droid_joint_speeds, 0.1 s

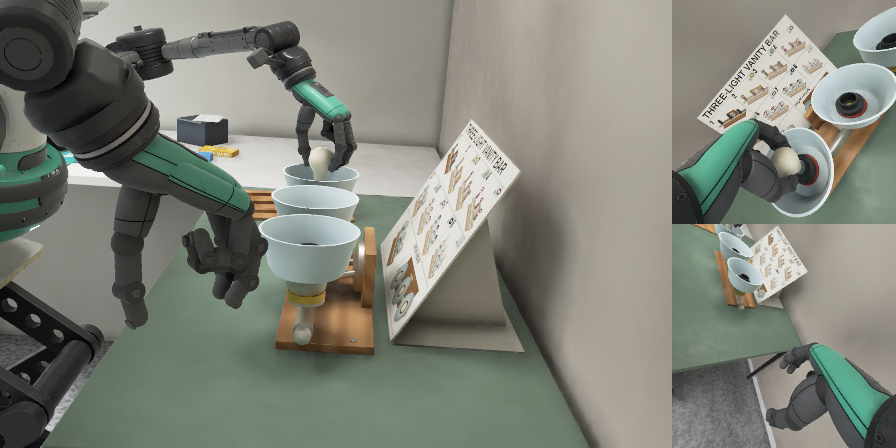R joints 114 100 -75 104 116 -84 -34, 424 -441 233, 1 -1 -100, 74 67 0, 62, tips 14 8 124, 23 85 125, 6 85 126, -10 40 66, -22 39 60. L joints 141 81 -113 119 91 -64 17, 503 279 181, -2 0 -100, -93 37 2, 32, tips 15 -23 124, 24 -70 125, 6 -70 125, -10 -42 56, -22 -42 51. Torso joints 156. Base. Camera 534 -945 457, 0 95 -30, 100 2 6

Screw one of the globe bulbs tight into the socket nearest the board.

[-0.02, 0.00, -0.03, 0.00, -0.01, 0.03, -0.01, 0.36, 0.000, 0.000, 0.000, 0.000, 0.000, 0.000, 0.000, 0.000, 0.000, 0.000, 0.000, 0.000, 0.000, 0.000, 0.000, 0.01, -0.29, -0.27, -0.75, 1.53, -0.11, -2.74, 0.82, 0.000, 0.000, 0.000, 0.000, 0.000, 0.000, 0.000, 0.000, 0.000, 0.000, 0.000, 0.000, 0.000, 0.000, 0.000, 0.010, 0.000, 0.000, 0.00]
